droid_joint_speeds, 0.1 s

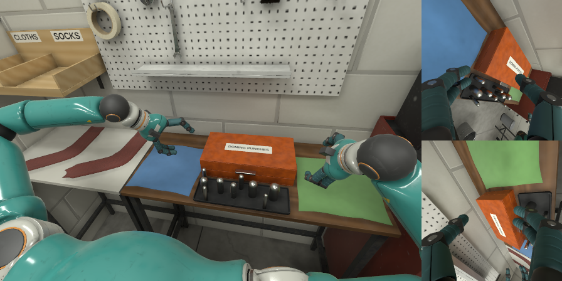R joints 37 79 53 137 -92 105 65, 421 -361 193, 72 10 -69, -67 37 -64, 78, tips 0 -50 146, 12 45 147, -12 45 147. L joints 143 79 -86 125 -85 52 23, 506 49 168, 43 -50 -75, 34 -68 65, 78, tips 0 50 146, 12 -44 147, -12 -44 147. Torso joints 318. Base. Camera -34 -179 596, 77 18 -61, 17 -98 -7

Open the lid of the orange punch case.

[-0.38, -0.37, 0.15, 0.01, -0.22, -0.46, -0.89, 0.44, 0.000, 0.011, 0.000, 0.000, -0.016, 0.000, 0.000, -0.016, 0.000, -0.16, 0.13, -0.07, 0.30, -0.66, -0.32, 0.64, 0.45, 0.000, 0.000, 0.000, 0.000, 0.013, 0.000, 0.000, 0.013, 0.000, 0.001, 0.000, 0.000, 0.00]
